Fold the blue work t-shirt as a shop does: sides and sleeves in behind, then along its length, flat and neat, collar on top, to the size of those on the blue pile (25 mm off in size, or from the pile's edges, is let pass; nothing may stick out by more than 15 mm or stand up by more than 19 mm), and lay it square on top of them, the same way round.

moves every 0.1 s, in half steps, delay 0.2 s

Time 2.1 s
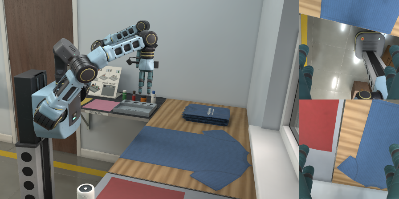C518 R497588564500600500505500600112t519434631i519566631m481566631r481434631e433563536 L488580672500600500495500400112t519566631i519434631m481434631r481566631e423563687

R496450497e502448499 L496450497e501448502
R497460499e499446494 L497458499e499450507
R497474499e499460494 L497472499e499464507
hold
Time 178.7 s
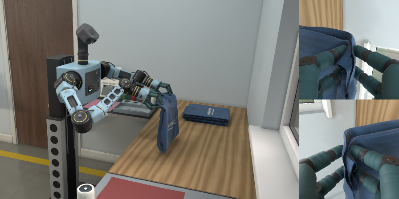C518 R519623619591540493461591512002t518489628i519507627m481510629r481492629e420638575 L534624668587542475540409488003t519511629i519492629m481489629r481510629e481626755

R533432490498500492500 L534432492499500494500
R527438491 L528438493498500492500
R520444495498500492500 L520444495498500492500
R514454497 L514454497496500493500
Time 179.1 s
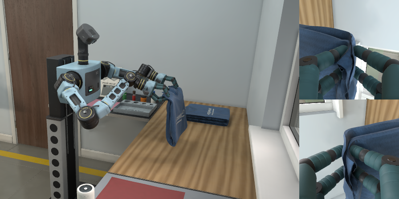C518 R526612617593537493464593511002t518489628i519507627m481510629r481492629e427633578 L541612666589539474537408489003t519511629i519492629m481489629r481510629e483621751

R508464498496500493500 L508464498497500495500
R504478498 L504478500
R500488500r500528482 L500488500500500496500
hold
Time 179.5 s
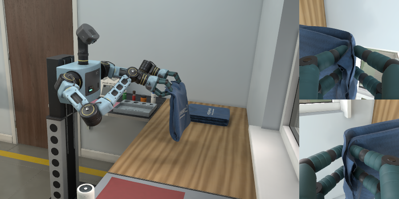C518 R529605616594534493467594510002t518489628i519507627m481510629r481491629e430630579 L544605665590535474534406491003t519512629i519492629m481489629r481510629e484618749

hold
L498500501500500500500
hold
hold
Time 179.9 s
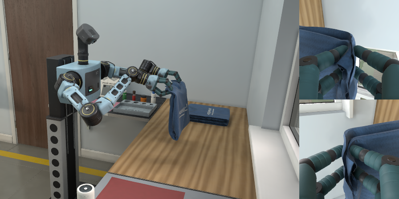C518 R529604616594533493468594509002t518489628i519507627m481510629r481492629e431629579 L544604665590534474532406490003t519512629i519492629m481490629r481510629e485617748

hold
hold
hold
hold
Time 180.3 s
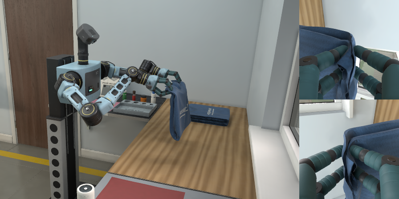C518 R529604616594533493468594509002t518489628i519507627m481510629r481492629e431629579 L544604665590534474533406491003t519512629i519492629m481490629r481510629e485617748

hold
hold
hold
hold
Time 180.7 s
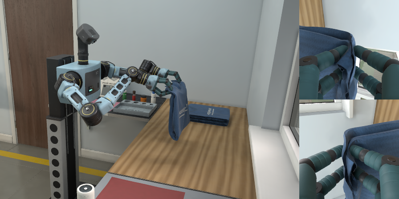C518 R529604616594533493468594509002t518489628i519507627m481510629r481492629e431629579 L544604665590534474533406491003t519512629i519492629m481490629r481510629e485617748

hold
hold
hold
hold
hold
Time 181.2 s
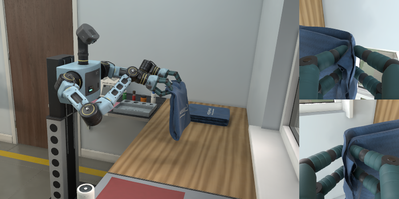C518 R529604616594533493468594509002t518489628i519507627m481510629r481492629e431629579 L544604665590534474533406491003t519512629i519492629m481490629r481510629e485617748

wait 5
B501501501
B505504503
B513509507
B521514513
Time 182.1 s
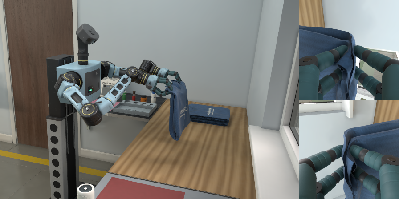C518 R530604617594533493468594509002t518489628i519507627m481510629r481492629e431629579 L545604665590534474533406491003t519512629i519492629m481490629r481510629e485617749

B529520518
L505502506 B536525522
B542530525
B547533528
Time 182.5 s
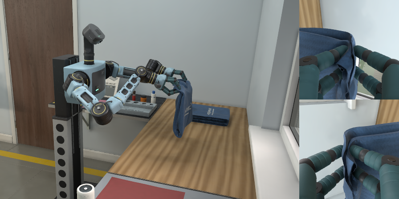C518 R541604624594533496467594508002t518489628i519507627m481510629r481492629e444629584 L554604673591534477533406491003t519512629i519492629m481490629r481510629e492617755

B550536530
B552537532
L497498504 B553538533
B553538533
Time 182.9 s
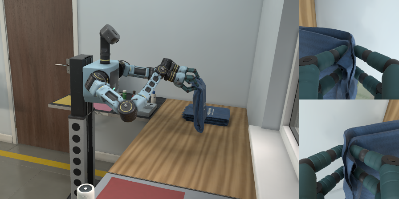C518 R572604649594533505467594505002t519489628i519507627m481510629r481492629e474629597 L580604699593534486534406495003t519512629i519492629m481490629r481510629e508617772

B552538532
B550536530
B546533528
B540529525
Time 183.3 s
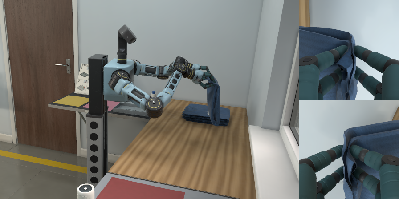C518 R597604674593533513466594502002t519489628i519507627m481510629r481492629e508629616 L601604725594534494534406498003t519512629i519492629m481490629r481510629e525617794

B534524521
B528519516
B520514512
B512508507
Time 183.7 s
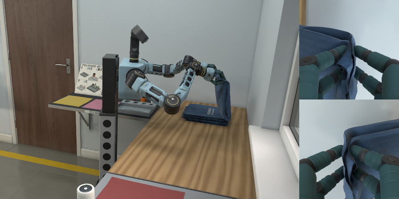C518 R619604700592533520466594499002t519489628i519507627m481510629r481492629e533629633 L620604751594534501534406501003t519512629i519492629m481490629r481510629e537617812

hold
hold
hold
hold
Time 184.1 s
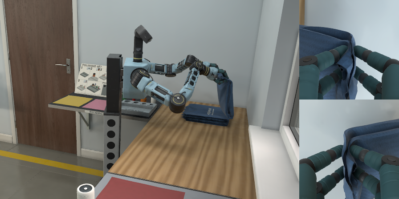C518 R624604706592533522466594499002t519489628i519507627m481510629r481492629e542629639 L623604757594534503534406501003t518512629i519492629m481490629r481510629e541617818

hold
hold
hold
hold
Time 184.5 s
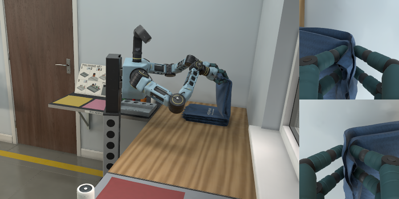C518 R624604705592533522466594499002t519489628i519507627m481510629r481492629e541629639 L623604756594534503534406501003t518512629i519492629m481490629r481510629e541617817

hold
hold
hold
hold
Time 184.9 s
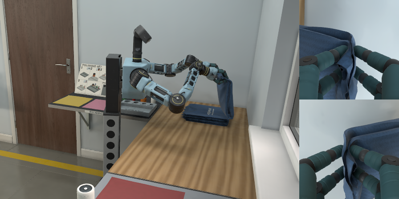C518 R624604705592533522466594499002t519489628i519507627m481510629r481492629e541629639 L623604756594534503534406501003t518512629i519492629m481490629r481510629e541617817

hold
hold
hold
hold
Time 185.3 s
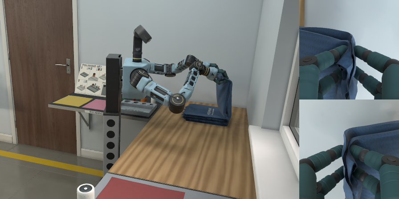C518 R624604705592533522466594499002t519489628i519507627m481510629r481492629e541629639 L623604756594534503534406501003t518512629i519492629m481490629r481510629e541617817

hold
hold
hold
R497498504 L500498504
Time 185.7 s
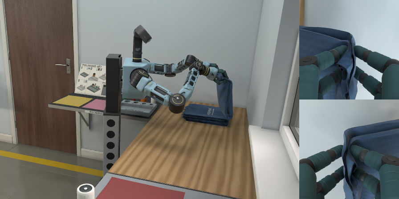C518 R624604705592533522466594499002t519489628i519507627m481510629r481492629e541629639 L623604756594534503534406501003t518512629i519492629m481490629r481510629e541617817

R500498509499502498500 L503498510499502498500
R504498521499504498500 L512498519499504498500
R506500530499506498500 L518500527499506498500
R510500542500510496500 L527500540500510496500
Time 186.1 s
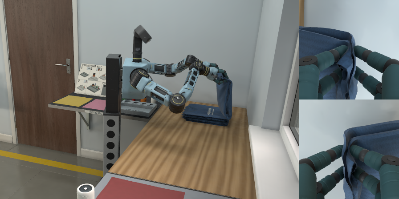C518 R624604706592533521467594499002t519489628i519507627m481510629r481492629e542629640 L624604757594534502534406501003t518512629i519492629m481490629r481510629e540617818

R513500552500512496500 L532500549500512496500
R514500558500512496500 L537500555499512494500
R515500562500512496500 L540500556500514496500
R515500562499514494500 L541500558500514496500
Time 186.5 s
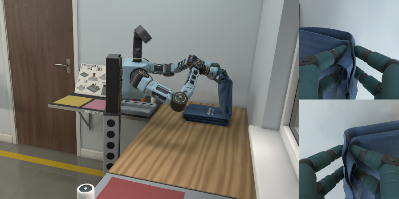C518 R626604713594531516468595501002t519489628i519507627m481510629r481492629e545629646 L629604763595532497532405499003t519512629i519492629m481490629r481510629e538618822

R515500560499514494500 L541498558499514494500
R515500560499514494500 L541498558499514494500
R515500560499514494500 L540500556499514494500
R515500560500514496500 L540500556499514494500r500470481
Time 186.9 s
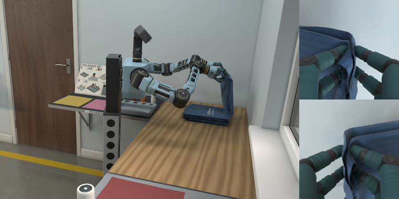C518 R629604722595529509470595503002t519489628i519507627m481510629r481492629e549627657 L635605772595530490530405497003t519512629i519492629m481490629r481510629e534618828

R516500559500512496500 L540500556499514494500
R515500560500512496500 L539498554500514496500
R515500555499512494500 L538498553500512496500
R512500550499512494500 L533498548500510496500
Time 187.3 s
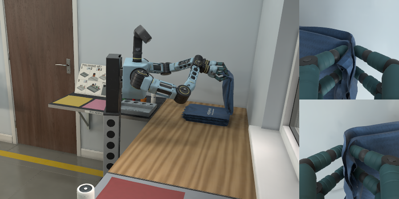C518 R633605733596527501473596505002t519488628i519507627m481510629r481492629e551624669 L644605782594527481526404495003t519512629i519492629m481490629r481510629e531617831

R509500540500510496500 L526498538499508494500
R507500528t500519491 L518498527500506496500
R504500516501504497500 L513498516
hold
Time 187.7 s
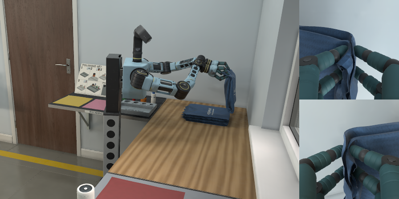C518 R636605742597524494476597506002t519488628i519507627m481510629r481492629e551620680 L650605790594525475524403494003t519512629i519493629m481490629r481510629e531616832

L500496500500502500500
hold
hold
L496498497
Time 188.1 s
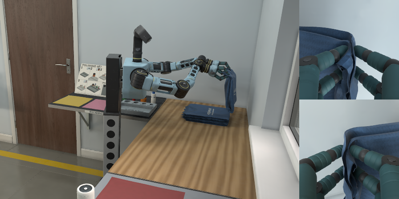C518 R637605743597523493477597506002t519489629i519507627m481510629r481491629e550619683 L651605792594524474523403494003t519512629i519493629m481490629r481510629e531615832

hold
hold
hold
R496496496 L495498494
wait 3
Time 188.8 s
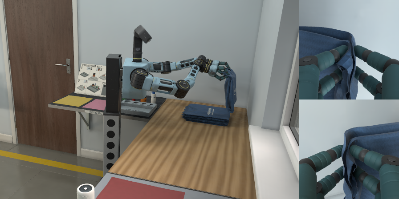C518 R637605743597523493477597506002t519489629i519507627m481510629r481491629e550619683 L651605792593524474524403494003t519512629i519493629m481490629r481510629e531615832

L498496496
hold
hold
hold
hold
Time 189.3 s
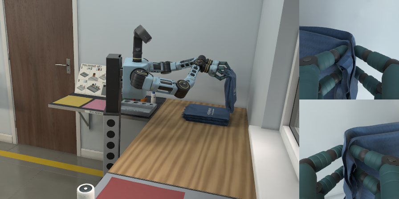C518 R636605743597523493477597506002t519489629i519507627m481510629r481491629e550619683 L651605791593524474524403494003t519512629i519493629m481490629r481510629e531615832

hold
L496498497
hold
R498502496 L496502497
R498508496 L496508497
R496518496 L496518497
R495528498 L495528498
R495538498 L495536498
R495540498 L495540498
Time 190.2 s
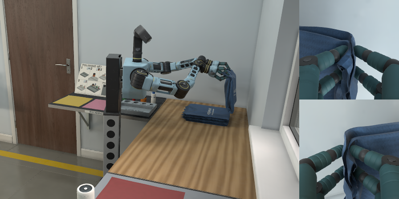C518 R637606743597523493477597506002t519489629i519507627m481510629r481491629e550620683 L651606791593524474523403494003t519512629i519493629m481490629r481510629e531616832

R494538496 L493538499
R492534497501500502500 L490534498
R487528500 L486526498
R479524502502500504500 L479522502501500502500
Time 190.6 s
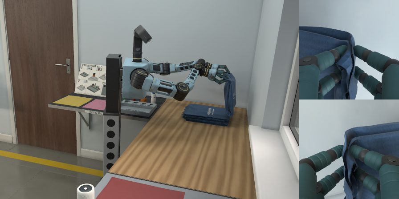C518 R636613743597523493477597506002t519489629i519507627m481510629r481491629e550623682 L651613792593524474524403494003t519512629i519493629m481490629r481510629e530618833

R469524505500500504500 L469522505502500504500
R461526506501500506500 L459528507503500505500
R454532510501500506500 L453532508504500507500
R449536510502500508500 L449536510502500508500
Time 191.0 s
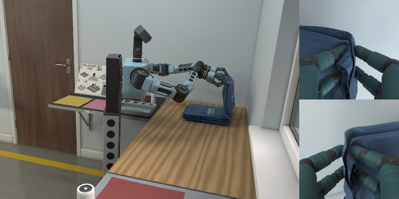C518 R633618744597525493475597507002t519489629i519507627m481510629r481492629e549626681 L648618792593525474524403493003t519512629i519493629m481490629r481510629e527620835

R447540511502500508500 L449538510502502508500
R447542511502500508500 L447542511502502508500
R447542511504500507500 L447544511502502508500
R447544511504500507500i500474484 L447546511502500508500m500530481
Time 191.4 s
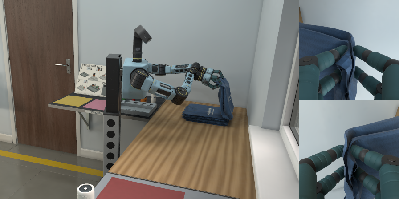C518 R626624746595529493471596508002t519489629i519507628m481510629r481492629e547630681 L640624794592529474528404492003t519512629i519492629m481490629r481510629e521622840

R447546511502500508500 L446546509502500508500
R447548511502502508500 L446546509504500507500
R447548511502500508500m500470481 L446548509504500507500
R447550511502500508500 L447550511504500507500
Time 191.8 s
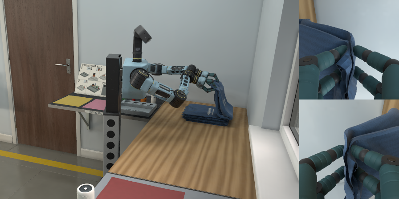C518 R617632748594533494467594509002t519489629i519507628m481510629r481492629e545635681 L632632797591534475532406491003t519512629i519492629m481490629r481510629e513622845

R447552511502500508500 L447552511502500508500
R447552511502500508500 L447552511502502508500
R447552511502500508500 L447554511503502510500
R447556511502502508500 L447554511503500510500
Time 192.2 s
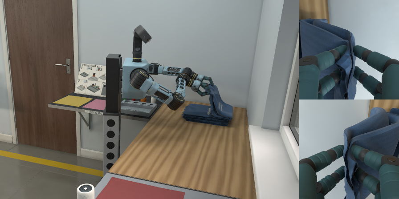C518 R608641751593537494463592510002t519489629i519507628m481510629r481492629e543640681 L623640799589537475536407490003t519512629i519492629m481490629r481510629e506622849

R454548510 L454548510502500508500
R469532505502500504500 L469532505
R485514501
R495504498501500502500
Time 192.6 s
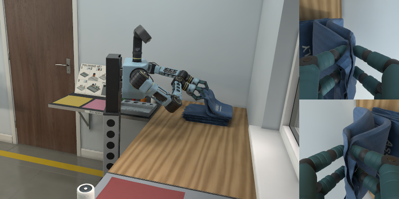C518 R601649753591541494460591511002t519489629i519508628m481510629r481492629e539644682 L616649801588542476540409489003t519511629i519492629m481489629r481510629e499621852

hold
hold
hold
hold
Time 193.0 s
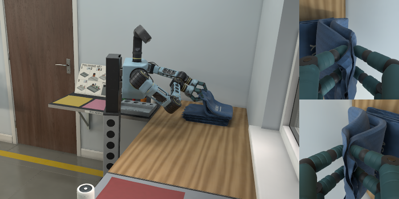C518 R598652754590542494458590511002t519489629i519508628m481510629r481492629e539646683 L613652802587543475541410489003t519511629i519492629m481489630r481509629e498620852

L497498499
R499498498
L498498501
hold
R497498499
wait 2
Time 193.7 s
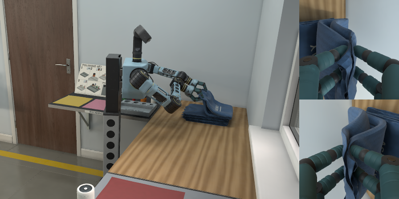C518 R598652754590542494458590511002t519489629i519508628m481510629r481492629e539645683 L613652802587543475541410489003t519511629i519492629m481489630r481509629e498620852

hold
R495502498 L493502499
R489510501501500502500 L487508500501500502500
R478522505502500504500 L477520503502500504500
R468532507503500505500 L467532506503500505500
R458544510501500506500 L459544507503500505500
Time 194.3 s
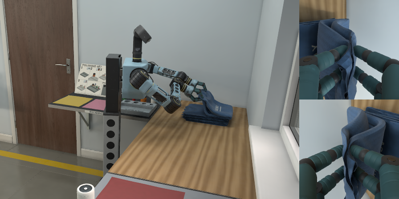C518 R597653754590543494458590512002t519489629i519508628m481510629r481492629e538646683 L612653803587543476542410489003t519511629i519492629m481489630r481509629e497620852

R454550510501500506500 L454550510503500505500
R452554511501500506500 L452554511502500508500
R452556511502500508500 L452556511502500508500
R452558511502500508500 L452558511502500508500
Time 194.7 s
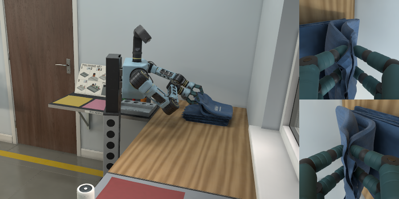C518 R591660756589546495455588512002t519489629i519508628m481510629r481492629e536649684 L606660805585546476544411487003t519511629i519492629m481489630r481509629e494619853

R454558510502500508500 L452560511502500508500
R454558510504500507500 L454558510502500508500t500482491
R458552510504500507500 L458552510
R465542506 L465540506503500505500
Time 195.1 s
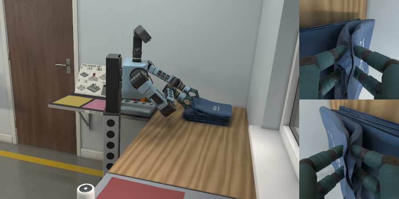C518 R583670758587549495451586513002t519489629i519508628m481510629r481492629e532653685 L598670807583550477548414487003t519511629i519492629m481489630r481509629e489617855

R477528503 L476528505
R487514500 L485514501
R493506499
Li500529481
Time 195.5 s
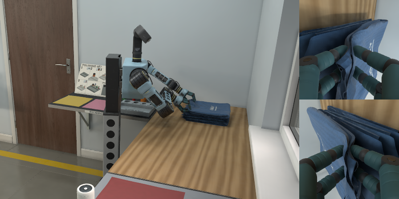C518 R578677760586552496449585514002t519489629i519508628m481510629r481492629e528655686 L593677809582553477551415486003t519511629i519492629m481489630r481509629e487616855

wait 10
Rt500517492i500476486m500473484r500526485 L499500498t500484492i500526484m500528483r500474484
R499498498t500508497i500488495m500485493r500514494 Lt500492497i500514493m500516492r500486493
Rt500496501i500505501m500502500r500496501 L499498498t500503501i500496500m500499499r500503500
R501496497t500492502i500510502m500508501r500490502 L499496498t500507502i500490502m500493501r500509502
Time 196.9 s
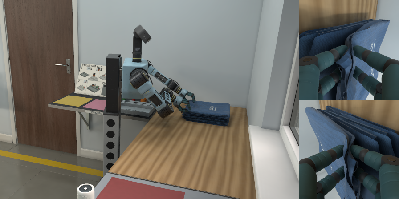C518 R578678760585552496449585514002t518489629i519508628m481510629r481492629e528656686 L592678809582553477551415486003t519511629i519492629m481489630r481509629e487616855

R501494497t500489502i500515503m500512502r500486502 L501494497t500511502i500486502m500489501r500513502
R501494497t500490501i500514502m500512501r500487501 L501494497t500510502i500487501m500489501r500512501
R501494497i500509501 L501492497t500507501m500491501
R501494497m500504500r500496500 L501494497t500503500i500496500m500496500r500504500
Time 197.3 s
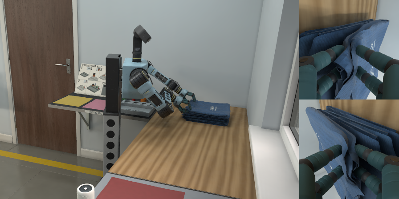C518 R578678760585552496449585514013t518484630i519514630m481514630r481486630e528656686 L593678809582553477551415486013t519516630i519486630m481485630r481514630e487616855

R501494497t500498500i500505500m500503500r500497500 L501494497t500502500i500497500m500497500r500503500
R501494497i500505500
Rr500499500 L499496498i500499500m500499500
hold
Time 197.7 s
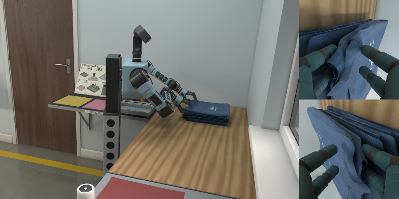C518 R578677760585552496449585514031t518476631i519523631m481524631r481476631e528655686 L593677808582553477551415486032t519524631i519476631m481476631r481524631e487616855

R496498497 L496496497
R493498499 L493496499
R489500501 L487498500
R481500503 L481498503
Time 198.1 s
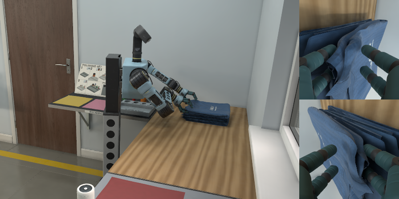C518 R578676760585552496449585514035t518475631i519526631m481526631r481475631e528655686 L593676808582553477551415486034t519525631i519475631m481474631r481526631e487616855

R475500504 L475498504
R470498506i500501501 L470498506
R467498506 L465498506
R465498506 L465500506
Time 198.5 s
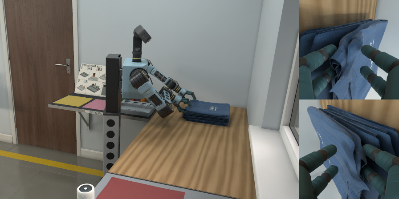C518 R576676761585552496449585514035t518475631i519526631m481526631r481475631e528656686 L590676809582553477551415486034t519525631i519475631m481474631r481526631e486614855

R463498507 L465500506
R466498508i500499500 L465500506
R466500508 L463498507
R465500506 L463498507
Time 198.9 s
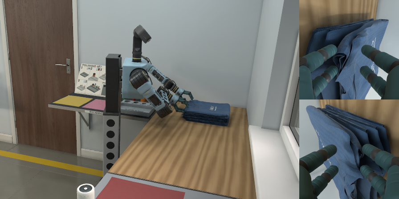C518 R570676762585552496449585514036t518475631i519527632m481526631r481475631e526657688 L585676811582553477551415486034t519525631i519475631m481474631r481526631e483609856

R465500506 L467498506
R469498505 L470498506
R475498504 L475498504
R481498503 L481498503
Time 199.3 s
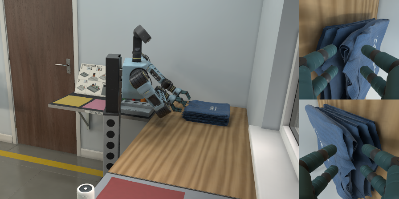C518 R564676764585552496449585514035t518475631i519526632m481526631r481475631e524657690 L579676812582553478551415486034t519525631i519475631m481474631r481526631e481603856

L489498501
R494500501
hold
hold
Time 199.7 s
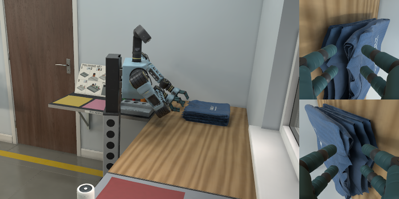C518 R562676764585552496449585514035t518475631i519526632m481526631r481475631e523658691 L577676813582553477551415486034t519525631i519475631m481474631r481526631e479601856

hold
R498496496 L496494497
R499492494 L497490499
R500484491499502503500 L499478498501500502500
R503476487498504505500i500498499m500499500 L501470497502500504500t500499500
R506468486497506508500t500504499i500492498m500493498r500506498 L505458497501500506500t500496499i500506499m500506499r500494499
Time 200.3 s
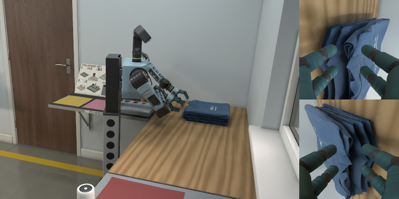C518 R562676765585552496449585514035t518475631i519526632m481526631r481475631e523658691 L576676813582553477551415486034t519525631i519475631m481474631r481526631e479600856

R512462483497506508500t500504500i500495500m500495500r500505500 L508452498501500506500t500495500i500504500m500505500r500495500
R517460480497506508500t500504500 L515448495501500506500i500504500e513450491
R522458478497506508500t500505499i500492498m500492498r500508498 L521448494504500507500t500495499i500508498m500508498r500492498
R528460475497508508500t500503500i500497500m500497500r500503500 L529452492502502508500t500497500i500504500m500504500r500496500
